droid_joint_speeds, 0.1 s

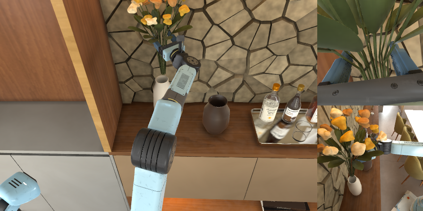R joints -19 18 13 83 108 49 66, 764 518 1461, 22 96 16, 97 -23 5, 71. Camera 76 -310 2097, 43 57 -70, 75 -66 -7

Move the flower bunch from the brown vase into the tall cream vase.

[-0.01, 0.03, 0.02, 0.05, 0.03, 0.03, -0.07, 0.27]
